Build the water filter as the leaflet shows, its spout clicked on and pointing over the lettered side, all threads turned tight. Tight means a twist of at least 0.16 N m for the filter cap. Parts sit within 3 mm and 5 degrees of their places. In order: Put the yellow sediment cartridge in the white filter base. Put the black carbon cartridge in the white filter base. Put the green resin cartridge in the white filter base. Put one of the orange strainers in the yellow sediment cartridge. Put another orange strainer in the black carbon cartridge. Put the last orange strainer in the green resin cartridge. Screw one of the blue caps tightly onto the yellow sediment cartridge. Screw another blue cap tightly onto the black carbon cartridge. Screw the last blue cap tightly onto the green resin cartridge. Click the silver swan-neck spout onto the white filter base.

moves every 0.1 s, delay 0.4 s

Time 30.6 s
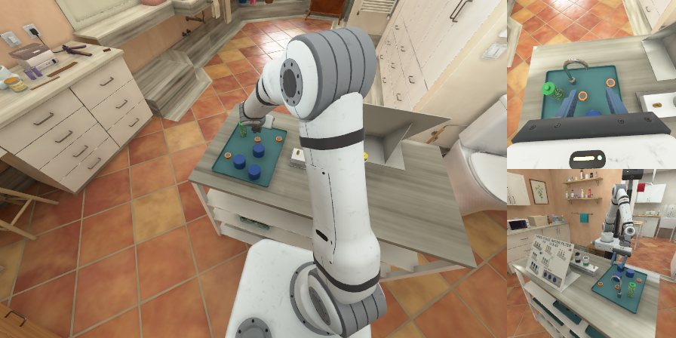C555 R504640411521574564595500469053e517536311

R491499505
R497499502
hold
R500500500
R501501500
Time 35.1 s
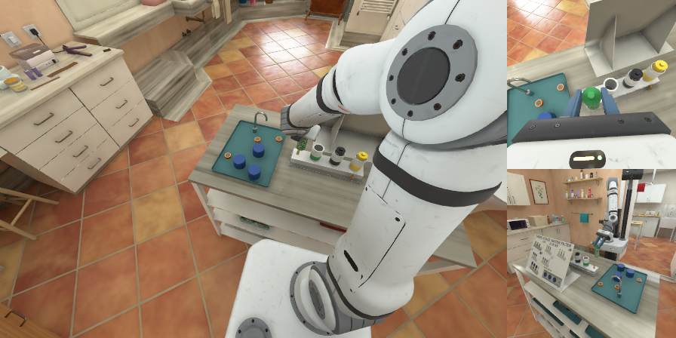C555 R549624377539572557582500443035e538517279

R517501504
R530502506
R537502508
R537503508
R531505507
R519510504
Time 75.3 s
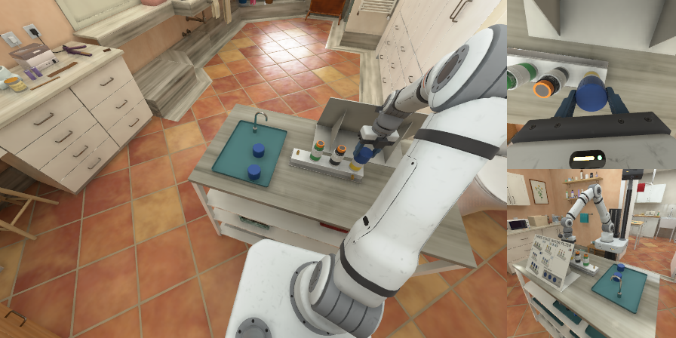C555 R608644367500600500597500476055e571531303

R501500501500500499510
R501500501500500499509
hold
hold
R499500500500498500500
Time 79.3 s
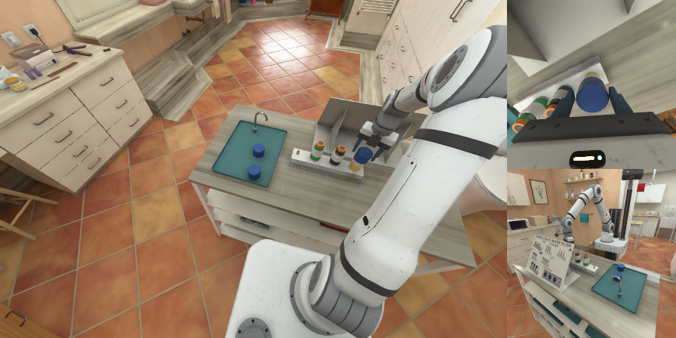C555 R608645367500600500576500436061e571532303

R499499501500503500495
R499499501500515500500
R499499501500530500500
R499499501500546500500
R499499501500556499500
R499499501500561499500
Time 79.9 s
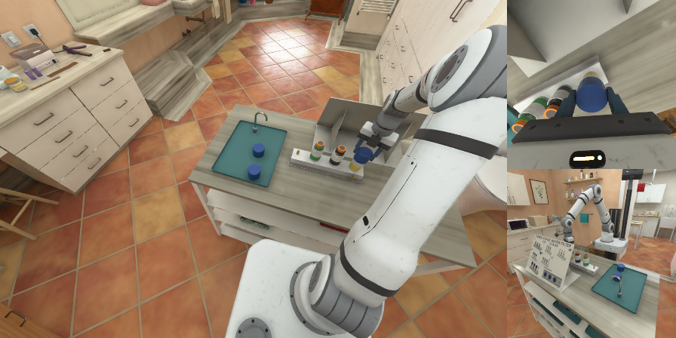C555 R608645367500600500571500430055e571532303

R499499501500562499500
R499499501500563499500
R499499502500563499500
R499499502500562500500
R499499502500562500500
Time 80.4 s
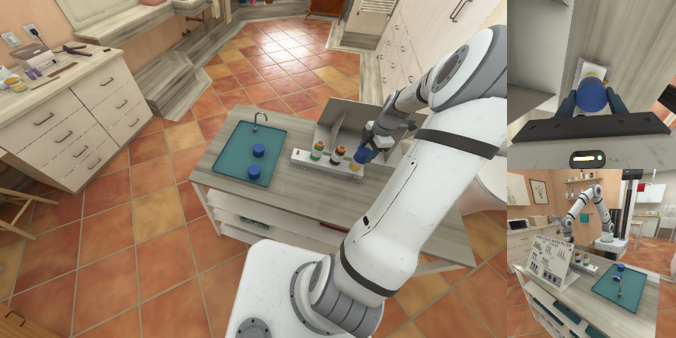C555 R608645367500600500483500402055e571531303

R499499502500563499500
R500499502500563499500
R500499503500562499500
R500499503500562499500
R500499503500563499500
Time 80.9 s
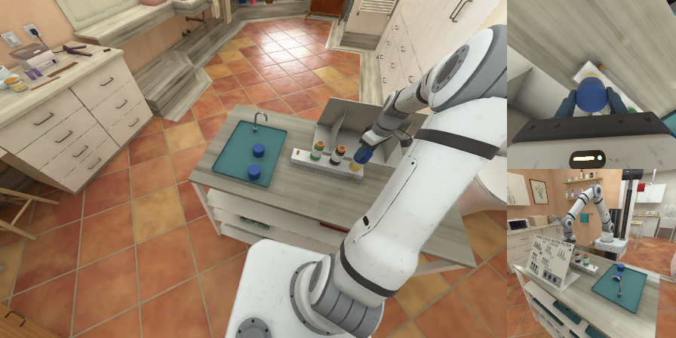C555 R608645367500600500404500473055e571531303

R501499502500563499500
R501499502500562498500
R501499502500562498500
R501499502499563498500
R501499502499563499500
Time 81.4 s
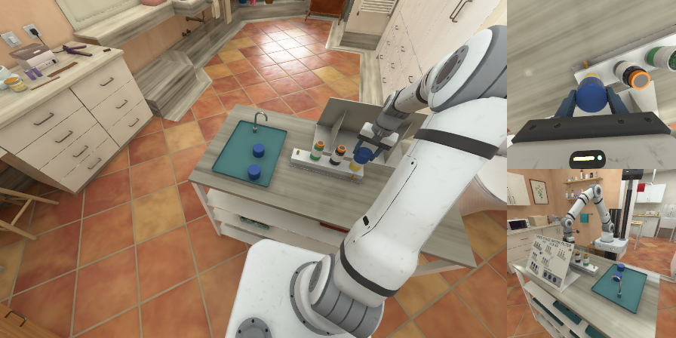C555 R607645367499600500434499575055e572532303

R501499501499562499500
R501499501499562499500
R501499501499563499500
R501499501500563499500
R501499501500562499500
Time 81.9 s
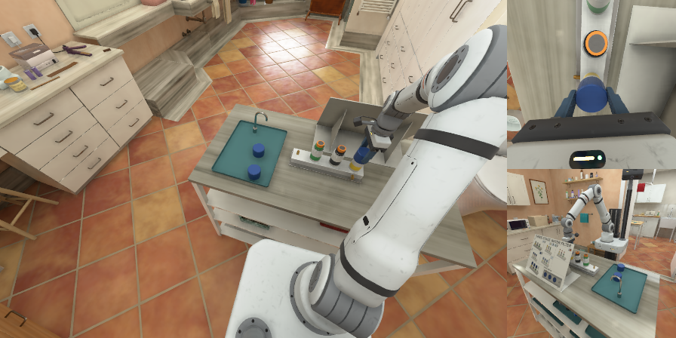C555 R607645367500600500538500593055e572531303

R501499501500561499500
R500499501500552499500
R500499501500541499500
R500499501500523499500
R500499501500509499500
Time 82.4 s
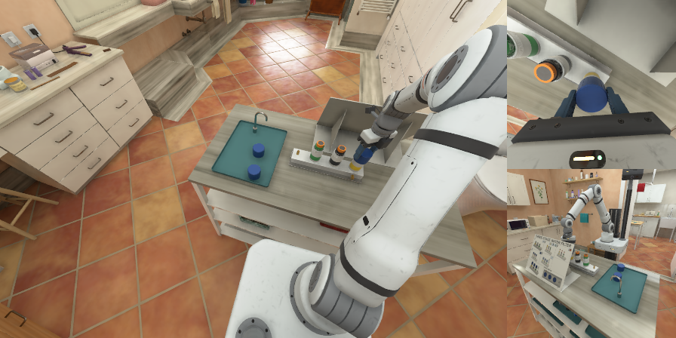C555 R607645367500600500600500507055e572532303

hold
hold
R500499501500500499510
R500499501500500499509
hold
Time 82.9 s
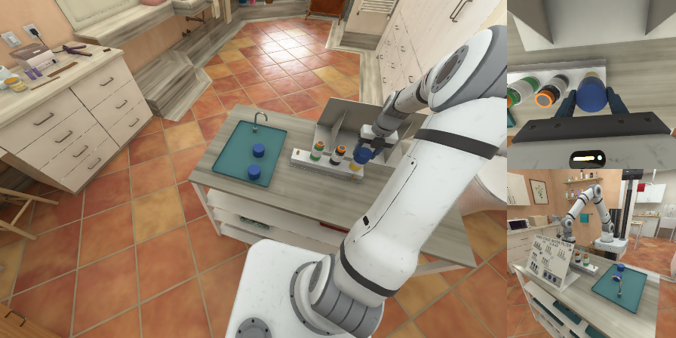C555 R608645367499600500595501469055e572532303

hold
R500499499500497500500
R500500499500485500500
R500500500500470500500
R500500500500455501500
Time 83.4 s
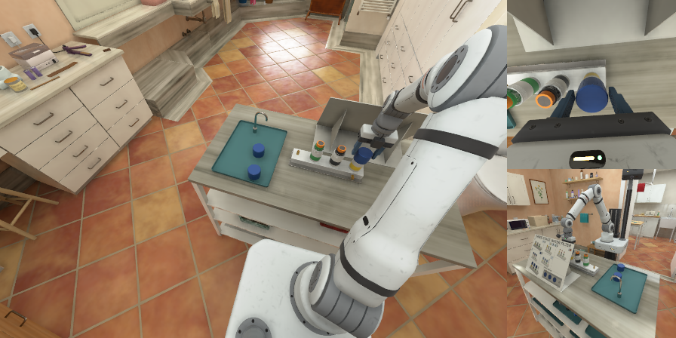C555 R608645367500600500595500469064e571532303

R500500500500444501500
R500500499500439500500
R500500500500439500500
R500499500500439501500
R500500500500438501500
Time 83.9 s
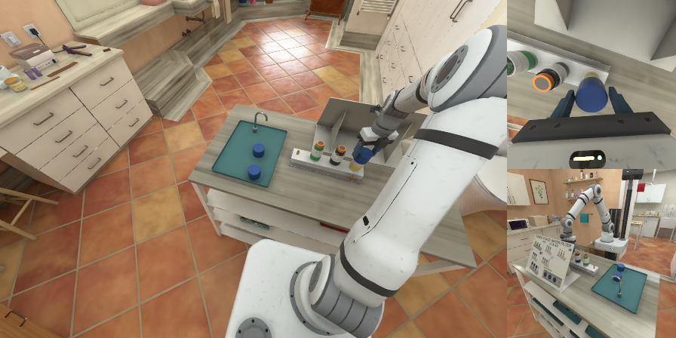C555 R608645367500600500596500529064e572532303

R500500500500438501500
R500499500500439500500
R500499500500439500500
R500500499500438501500
R500500499500438501500
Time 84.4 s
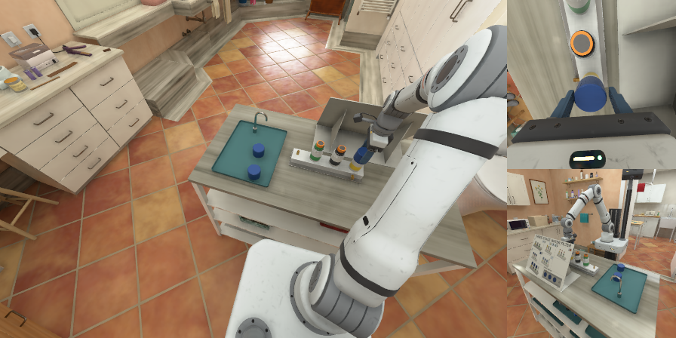C555 R608645367500600500516500599064e571532303

R500500500500439501500
R500500500500439500500
R500500500500438500500
R500499500500438501500
R500499500500439501500
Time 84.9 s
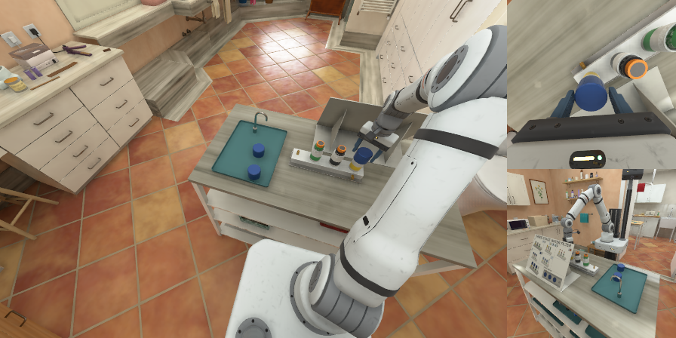C555 R608645367500600500418500558064e571532303

R500500500500439501500
R500500500500438500500
R500500500501438500500
R500500500501439501500
R500500499500439501500
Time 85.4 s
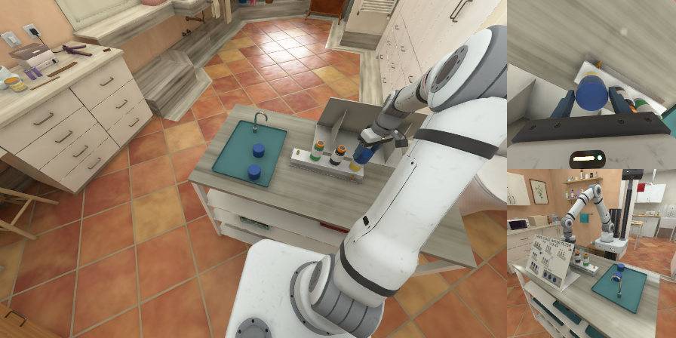C555 R608645367500600500412500452064e572532303

R500500500500438500500
R500499500500438500500
R500499500500440500500
R500500500500449501500
R500500500500460501487
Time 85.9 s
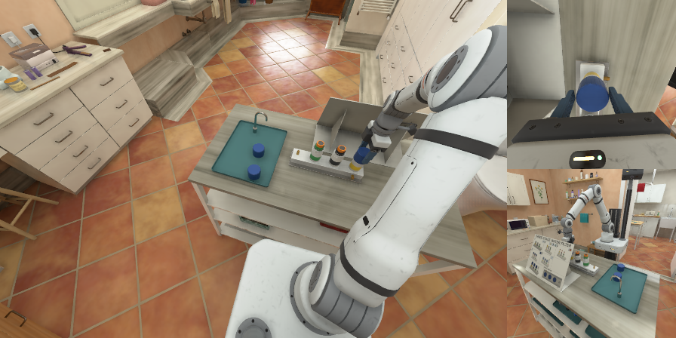C555 R608645367500600500505500400064e571532303

R500500499500477500500
hold
hold
R499500500500503500500
R499500500500515500500
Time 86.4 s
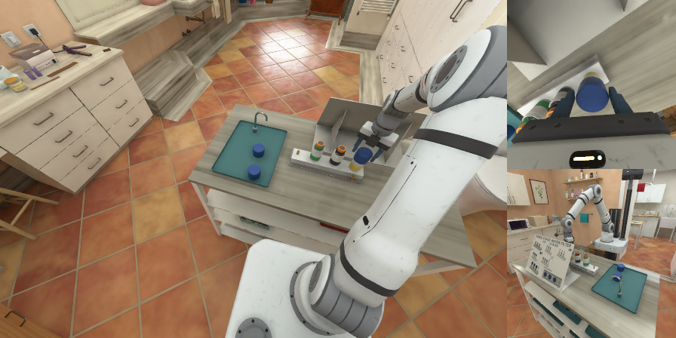C555 R608645367500600499576500435057e571532303

R499500500500530500495
R499500500500546500500
R499500501500557500500
R499500501500562499500
R499500501500562499500
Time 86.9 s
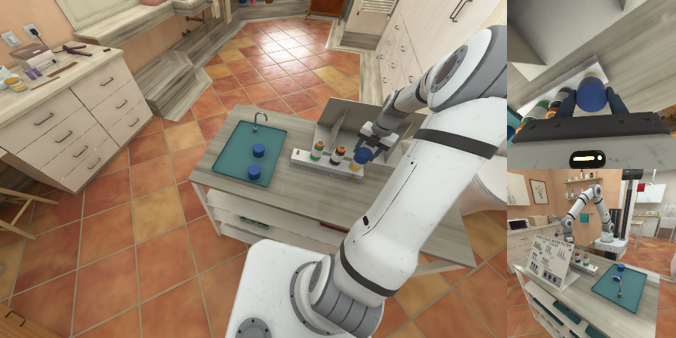C555 R608645367500600500562500421055e571532303

R499500501500562499500
R499500502500563499500
R499500502500563499500
R499500502500563500500
R499500503500563500500
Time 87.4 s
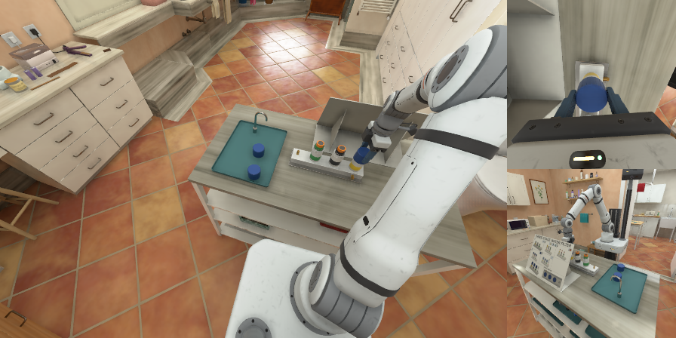C555 R608645367500600500461500408055e571532303

R499500503500562499500
R500500503500562499500
R500500503501563499500
R500500503501563499500
R501500503500563499500
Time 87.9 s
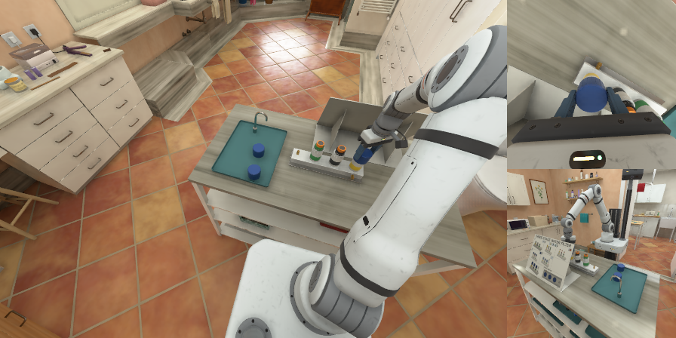C555 R607645367500600499400500495055e572532303

R501500502500563499500
R501500502499563498500
R501499502499562498500
R501499502499562499500
R501499501500563499500
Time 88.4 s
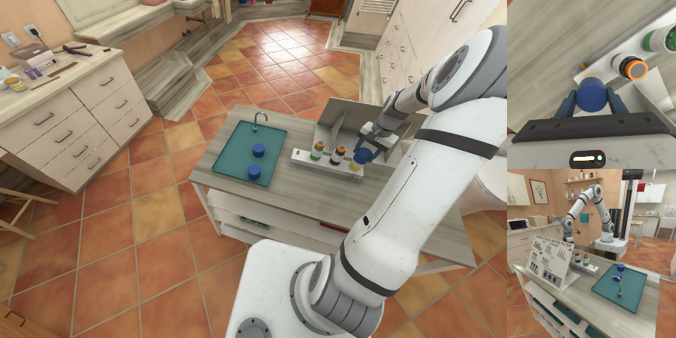C555 R607645367499600500452499588055e572532303

R501499501499563499500
R501499501499562499500
R501499501500562499500
R501499501500562499500
R501499500500560499500
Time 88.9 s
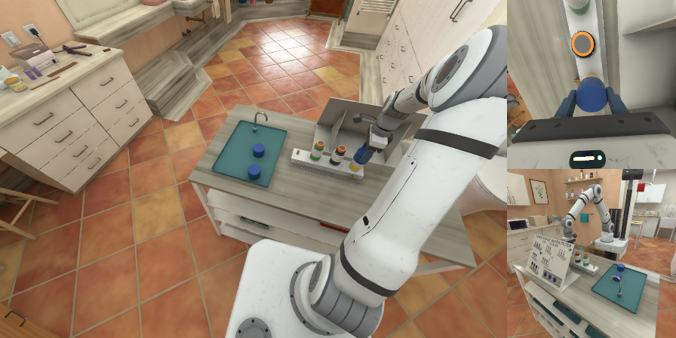C555 R607645367500600500558500582055e572532303

R501499500500552499500
R500499500500541499500
R500499500500523499500
hold
hold
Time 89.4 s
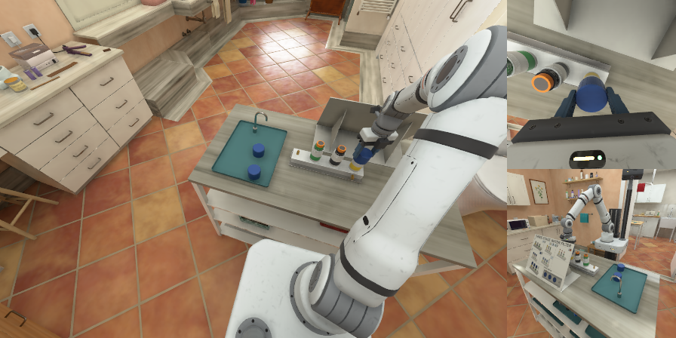C555 R608645367499600500599501489055e572532303

hold
R500499500500500499510
R500499500500500499509
hold
hold
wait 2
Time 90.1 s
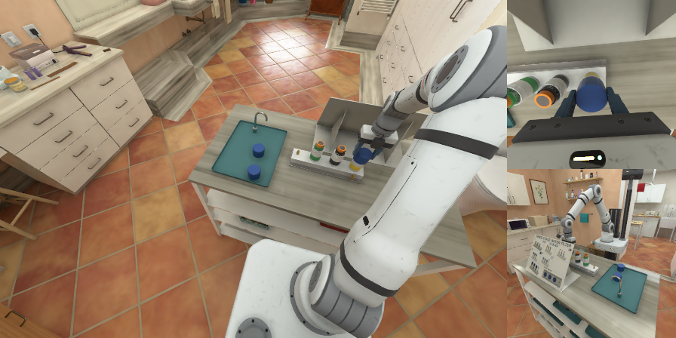C555 R608645367500600500595501469055e572532303

R500500500500493500500
R500500500500479500500
R500500500500463501500
R500500500500451501500
R500500500500444500500
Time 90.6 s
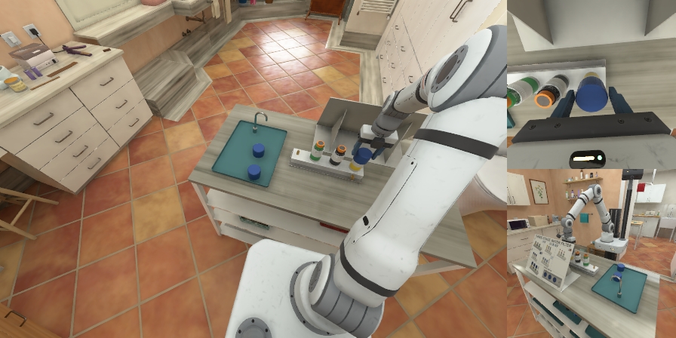C555 R608645367500600500595500470064e571532303

R500500500500442500500
R500499500500446500500
R500499500500455501500
R500500499500470501487
R500500499500486500500
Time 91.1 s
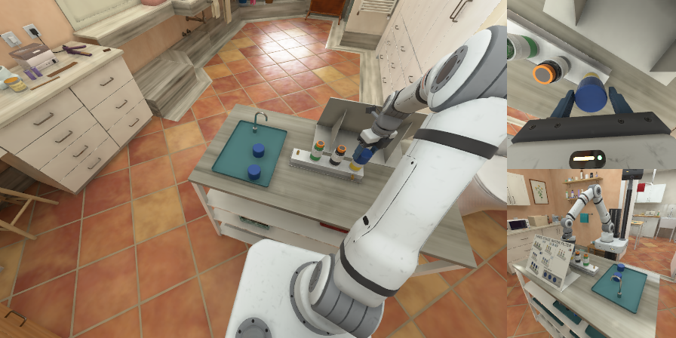C555 R608645367500600500589500546064e571532303

R500500500
hold
hold
hold
R500500501500506500495
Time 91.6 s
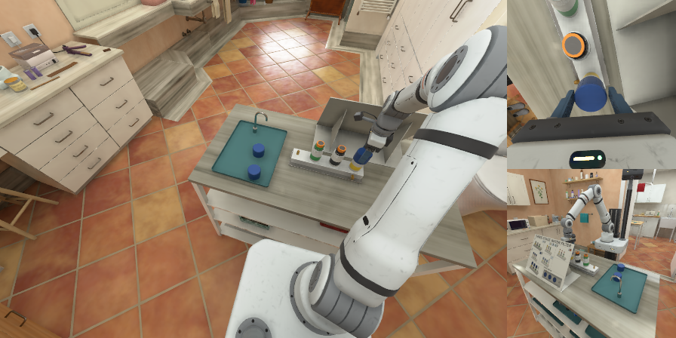C555 R607645367500600500549500587056e571532303

R500500501500517500500
R500500501500529500500
R500500501500538500500
R500500501500543500500
R500500501500543499500
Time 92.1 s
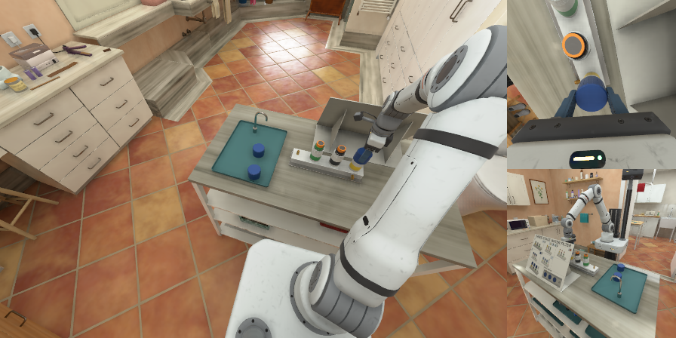C555 R607645367500600500558500582055e572532303

R500500501500538499500
R500500501500530500500
R500500501500528500500
R500500501500532499500
R500500501500532499500
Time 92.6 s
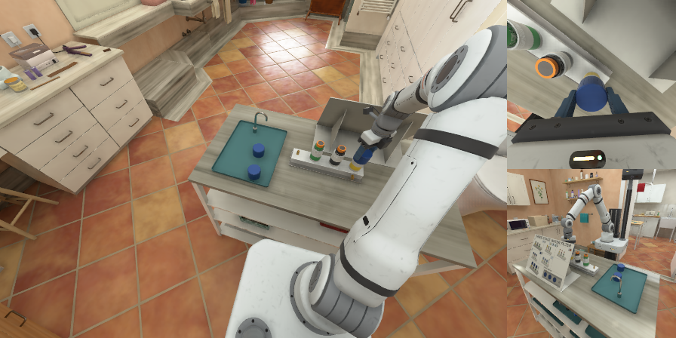C555 R607645367500600500597500526055e572532303

R500500501500527500500
R500500500500518500500
R500500500
R500500500500504500500
hold
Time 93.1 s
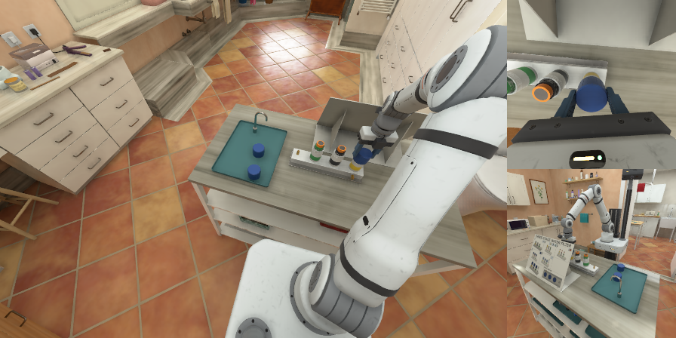C555 R608645367500600500597500477056e572532303

hold
R500500500500501500513
hold
hold
hold
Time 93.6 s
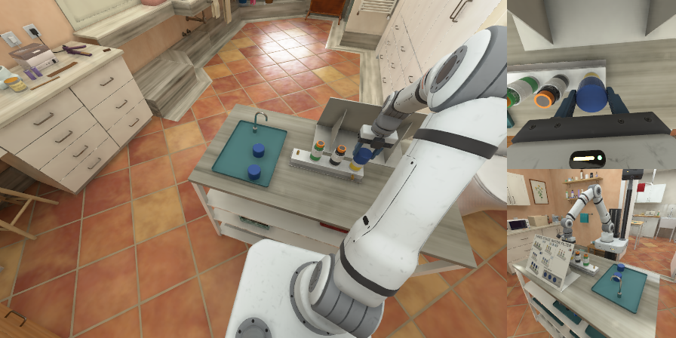C555 R608645367500600500595500470055e572532303

R500495500
R500487500
R495479499500496500500
R487474499500488500500
R474476500500474500506
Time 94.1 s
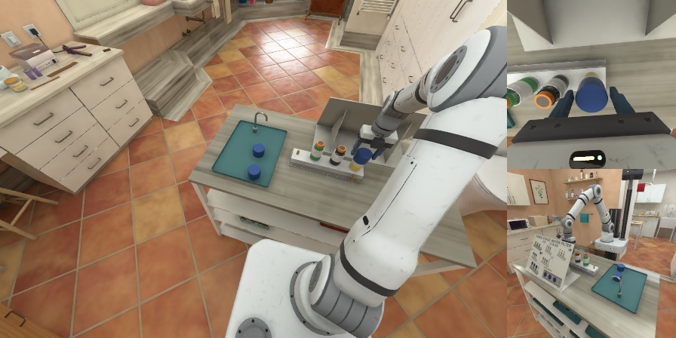C555 R608645367500600500595500469068e571532303

R460485499500459500500
R450494498500449501500
R446497498500445501500
R445499499500444501500
R444501499500443501500
